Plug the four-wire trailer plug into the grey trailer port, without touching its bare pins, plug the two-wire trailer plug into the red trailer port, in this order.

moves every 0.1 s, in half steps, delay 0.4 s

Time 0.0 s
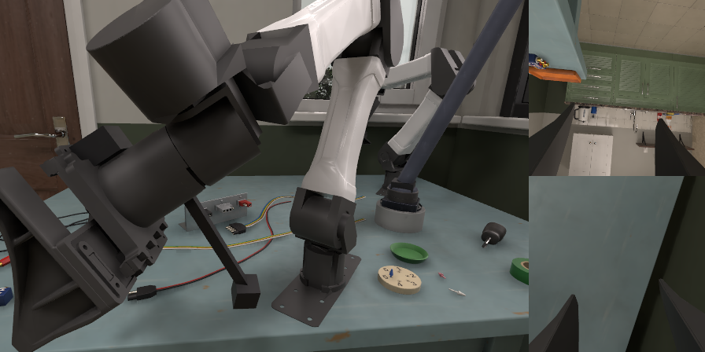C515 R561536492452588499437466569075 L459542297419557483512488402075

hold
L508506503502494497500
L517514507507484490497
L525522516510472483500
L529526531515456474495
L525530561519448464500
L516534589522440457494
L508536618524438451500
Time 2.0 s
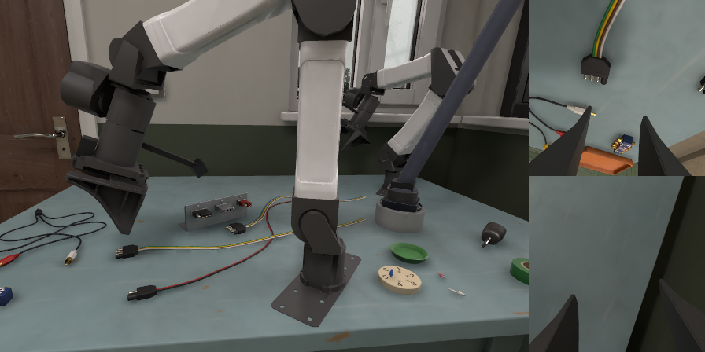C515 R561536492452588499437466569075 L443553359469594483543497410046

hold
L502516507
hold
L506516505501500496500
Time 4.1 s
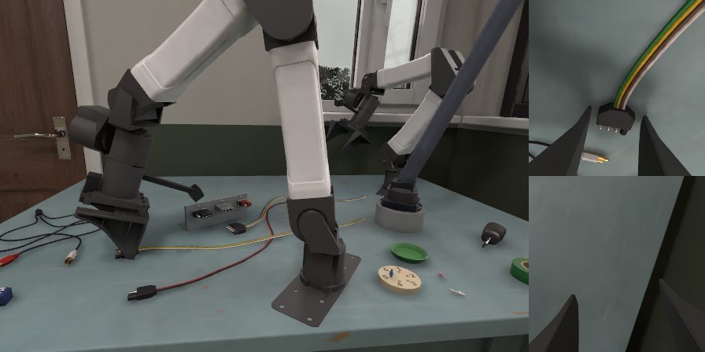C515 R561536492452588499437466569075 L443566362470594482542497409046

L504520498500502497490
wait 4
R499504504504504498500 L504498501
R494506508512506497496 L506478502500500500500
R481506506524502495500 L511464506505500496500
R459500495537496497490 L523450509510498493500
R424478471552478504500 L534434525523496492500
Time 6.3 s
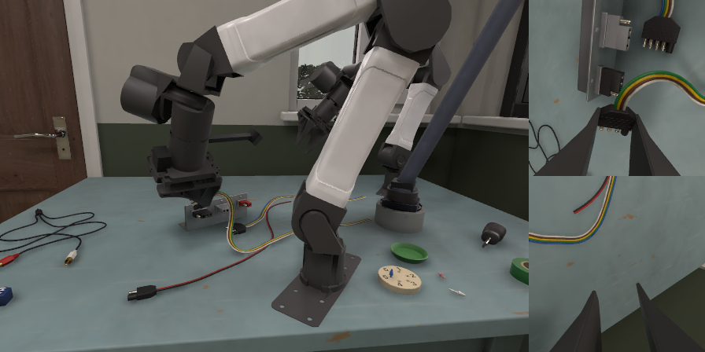C515 R523530443433574502431439461036 L475546379476588541551548428031

R397474324520434550497 L522500507511498496500
R415492353513450540500 L513502502505498496500
R432508380507466528500
R453524415504482518500
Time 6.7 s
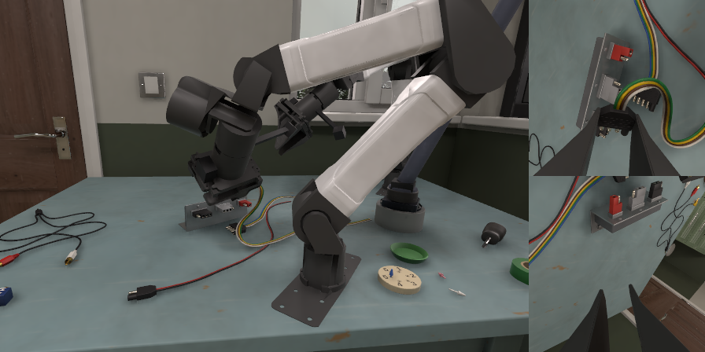C515 R504527412421558481474440425023 L490544384475576560554563444031

R468530446503494510500
R479526467500498503500 L509504502
R484516481499502502500
hold
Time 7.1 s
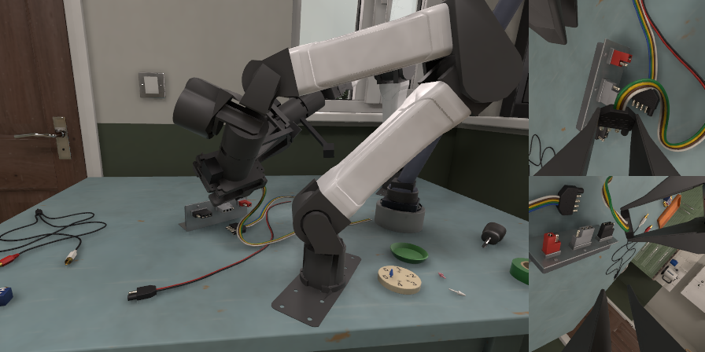C515 R495528395419549469496442419020 L490543384474575561554564444031

hold
R488492489
hold
hold
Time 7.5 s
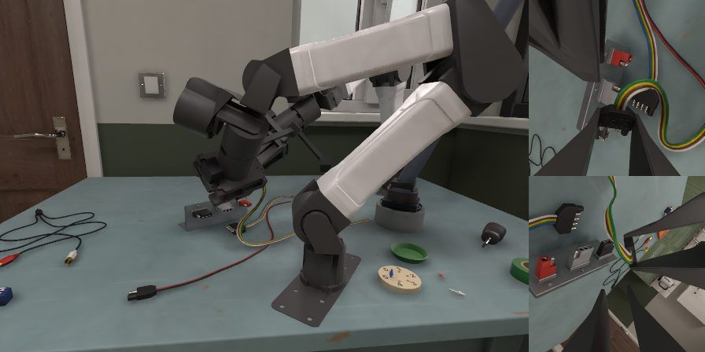C515 R493534391419550468497443418020 L490544384474575561554564444031

R490506490499502504500
R489514492500504507500
R486514485499504514500
R485512479499504519500
R490520473499504519500
R494528471500502517500
R499534474502500511500
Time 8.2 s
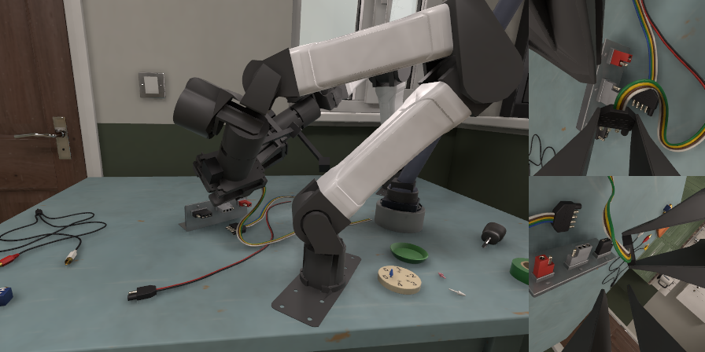C515 R492533390418548469498443418020 L490544384474575561554564444031

R505538484505500504500
hold
R502528497
hold
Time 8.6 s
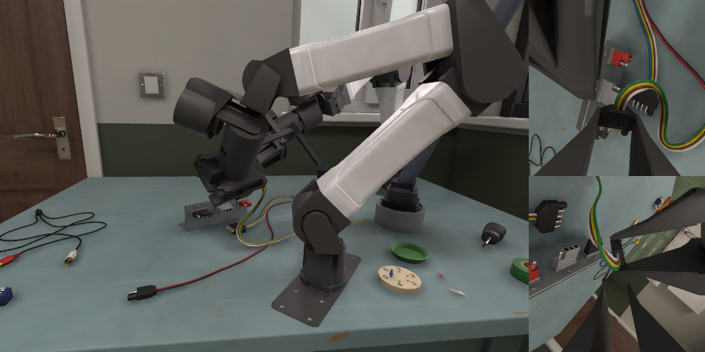C515 R492533387414541469502441419020 L490544384474575561554564444031

hold
R502526497501502498500
R504530495500502497500
R506534489498502499500
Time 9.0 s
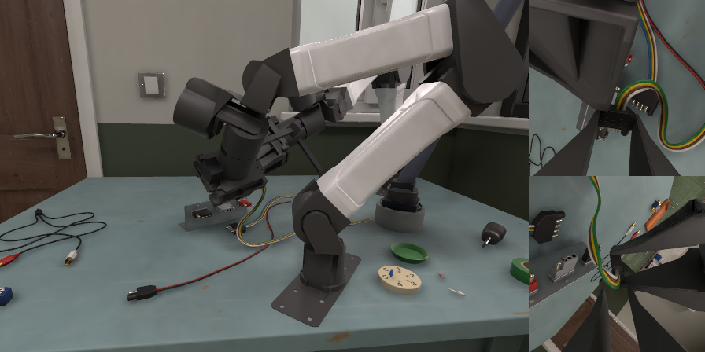C515 R492535386414540469502442419020 L490544384474575561554564444031

R509536482498502499500
R502528474497502500500
R493516470495500504500
R485514474
R477512481496500502500
R477508483
